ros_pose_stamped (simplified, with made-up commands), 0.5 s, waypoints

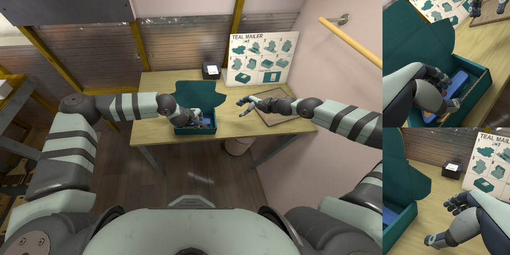R 554 -237 999, 0 62 -78, 100 -2 -2, 62, tips 13 2 104, 17 76 105, 4 76 105, -10 77 102. L 494 -40 969, -5 -28 -96, -97 23 -2, 30, tips 13 -19 104, 18 -60 105, 4 -61 106, -10 -62 102. Base. Head 0 58. Camera 124 -2 1520, 53 0 -85, 0 -100 0
right_pose: {position: {x: 0.5541, y: -0.2368, z: 0.9992}, orientation: {x: -0.679, y: -0.657, z: -0.227, w: 0.237}}
right_gripper: {position: 0.0621}
right_thumb: {thumb_x: 0.0130, thumb_y: 0.0017, thumb_z: 0.1044}
right_index: {index_x: 0.0173, index_y: 0.0764, index_z: 0.1053}
right_middle: {middle_x: 0.0036, middle_y: 0.0765, middle_z: 0.1053}
right_ring: {ring_x: -0.0105, ring_y: 0.0766, ring_z: 0.1023}
left_pose: {position: {x: 0.4937, y: -0.0405, z: 0.9694}, orientation: {x: 0.613, y: -0.777, z: 0.096, w: 0.106}}
left_gripper: {position: 0.0295}
left_thumb: {thumb_x: 0.0129, thumb_y: -0.0187, thumb_z: 0.1043}
left_index: {index_x: 0.0176, index_y: -0.0602, index_z: 0.1050}
left_middle: {middle_x: 0.0036, middle_y: -0.0614, middle_z: 0.1055}
left_ring: {ring_x: -0.0103, ring_y: -0.0622, ring_z: 0.1019}
base: {forward: 0.0000, left: 0.0000, turn_left: 0.000}
head: {pan: 0.001, tilt: 1.011}

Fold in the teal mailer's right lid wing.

right_pose: {position: {x: 0.6310, y: -0.2152, z: 0.9985}, orientation: {x: -0.645, y: -0.602, z: -0.344, w: 0.321}}
right_gripper: {position: 0.0624}
right_thumb: {thumb_x: 0.0131, thumb_y: 0.0015, thumb_z: 0.1044}
right_index: {index_x: 0.0173, index_y: 0.0765, index_z: 0.1053}
right_middle: {middle_x: 0.0037, middle_y: 0.0767, middle_z: 0.1053}
right_ring: {ring_x: -0.0104, ring_y: 0.0768, ring_z: 0.1023}
left_pose: {position: {x: 0.4915, y: -0.0582, z: 0.9474}, orientation: {x: 0.620, y: -0.768, z: 0.114, w: 0.112}}
left_gripper: {position: 0.0317}
left_thumb: {thumb_x: 0.0130, thumb_y: -0.0170, thumb_z: 0.1046}
left_index: {index_x: 0.0175, index_y: -0.0614, index_z: 0.1051}
left_middle: {middle_x: 0.0036, middle_y: -0.0616, middle_z: 0.1048}
left_ring: {ring_x: -0.0103, ring_y: -0.0616, ring_z: 0.1019}
base: {forward: 0.0000, left: -0.0001, turn_left: 0.000}
